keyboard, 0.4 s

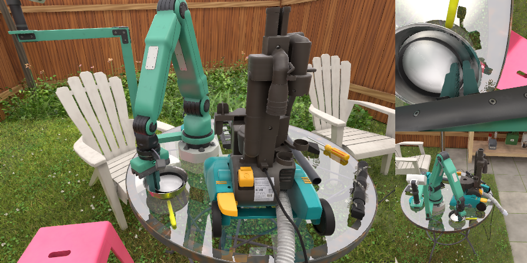R -157 470 584, 0 100 0, -70 0 -72, 8. Camera 502, -2 43 90, 100 4 0

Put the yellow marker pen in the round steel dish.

> d13 r41 s18 e6 z14
